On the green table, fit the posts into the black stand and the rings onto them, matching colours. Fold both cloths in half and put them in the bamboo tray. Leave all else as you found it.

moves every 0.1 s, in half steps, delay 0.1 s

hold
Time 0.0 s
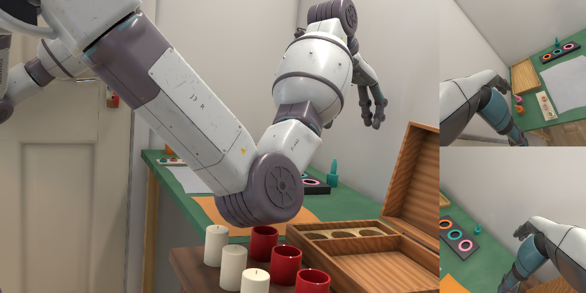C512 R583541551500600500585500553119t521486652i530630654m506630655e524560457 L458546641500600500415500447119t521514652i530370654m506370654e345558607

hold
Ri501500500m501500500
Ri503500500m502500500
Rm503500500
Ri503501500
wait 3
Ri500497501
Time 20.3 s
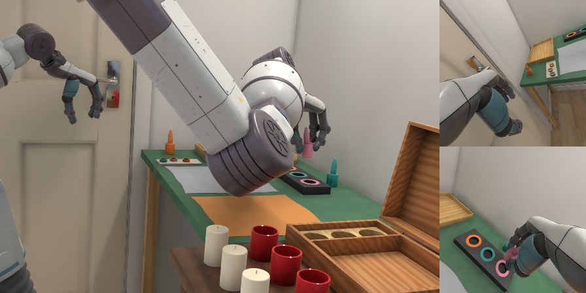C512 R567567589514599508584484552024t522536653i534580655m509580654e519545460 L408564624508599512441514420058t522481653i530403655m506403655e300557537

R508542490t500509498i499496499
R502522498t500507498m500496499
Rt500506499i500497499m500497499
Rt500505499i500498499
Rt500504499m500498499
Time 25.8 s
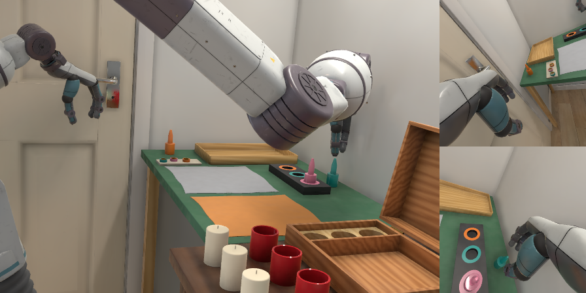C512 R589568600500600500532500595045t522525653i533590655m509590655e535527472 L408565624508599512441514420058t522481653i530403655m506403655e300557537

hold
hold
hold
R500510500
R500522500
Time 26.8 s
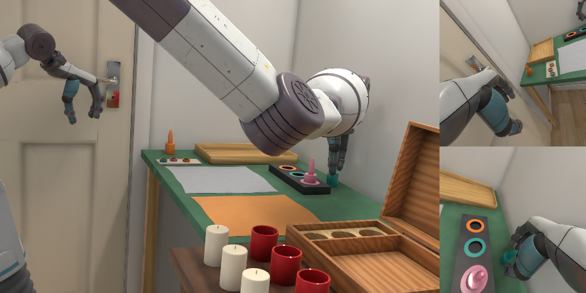C512 R589582601499600500532500595045t522525653i533590655m509590655e532530474 L408565624508599512441514420058t522481653i530403655m506403655e300557537

R500528500t500508500
R500514498t500510500i500495500m500494500
Rt500504500i500494500m500495500
Rt500504500
Rt500502499i500498499m500498499
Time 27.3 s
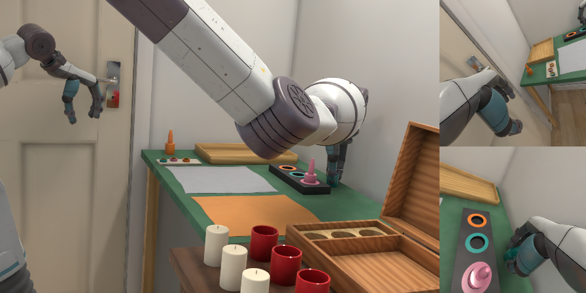C512 R589587601500600500532500595028t522534653i534582655m509582655e530532475 L408564624508599512441514420058t522481653i530403655m506403655e300557537

Rt501511497i499496498m500495497
Rt501514496i499494498m500494497
hold
Rt501513496i499493498m500494498
hold
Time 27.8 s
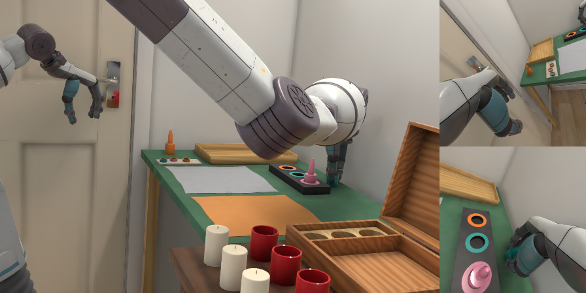C512 R589587600500600500532500595023t522537652i533581654m509580654e530532474 L408564624508599512441514420058t522481653i530403655m506403655e300557537

Rt501514497i499491498m500493498
R500496500i499492498
R500482500
R500462500
R500432500t500511497i499494498m500495498
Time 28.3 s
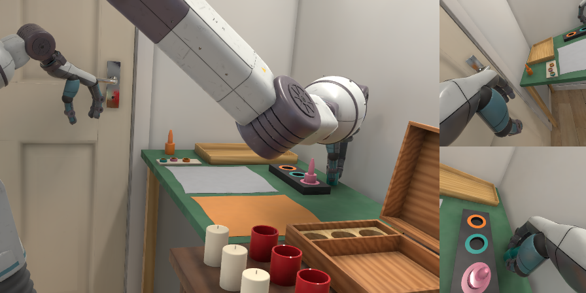C512 R589585600500600500532500595023t522537653i534581654m509580654e531532474 L408565624508599512441514420058t522481653i530403655m506403655e300557537

R494408501502502500500
R472400503506510499500
R446414504509516496500i499494499
R419450503513522494500
R405488503517526493500
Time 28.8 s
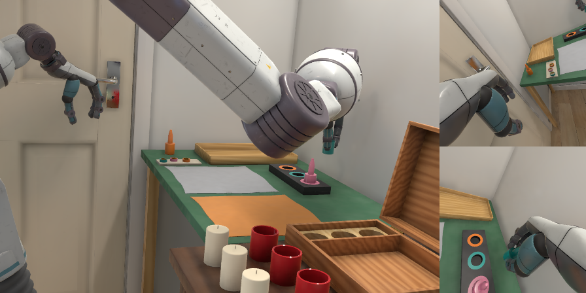C512 R579562601504600507542492590024t522536653i533581654m509580654e531532467 L408565624508599512441514420058t522481653i530403655m506403655e300557537

R411536504515526493500
R432564504511520494500
R462566503508512497500t501510497
R486550501t501509498i499495499m500496499e480520489
R498526500
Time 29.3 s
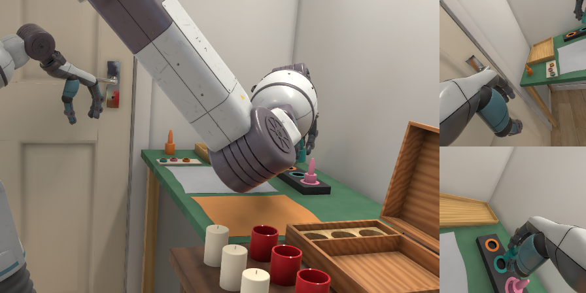C512 R565573603509598515555482582024t522536653i533581654m509580654e520544462 L408565624508599512441514420058t522481653i530403655m506403655e300557537

Rt501510497
R498500500
hold
hold
Rt501511498i499493498m500494498
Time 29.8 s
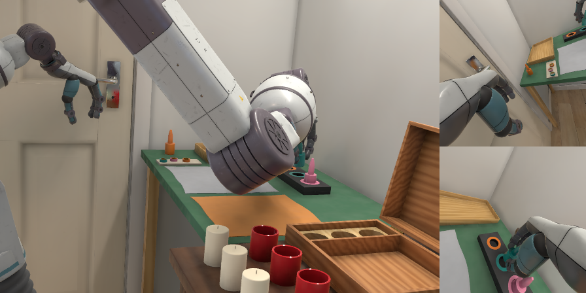C512 R564575603510598515555482582024t522536652i533581655m509580654e519545462 L408565624508599512441514420058t522481653i530403655m506403655e300557537

R502504500t501513497
R502514502t501514497i499492498m499493498
R502522502498498500500t501513497
R502526502t501512497i499493498
R502522502t501510497m500495498
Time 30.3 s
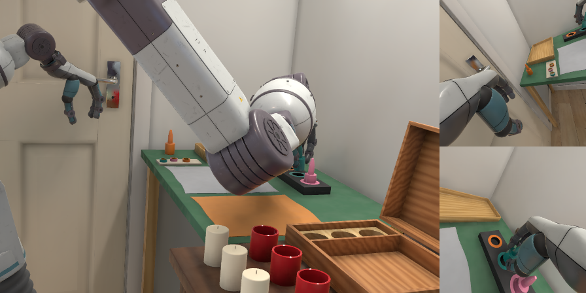C512 R565579603509599514554483582023t522536653i533580655m508579654e519545462 L408565624508599512441514420058t522481653i530403655m506403655e300557537

R500520500t501509498i500495499
R500512498t500508498m500496499
R497506496m500497499
R497504494i499496499
R497502494t501507499
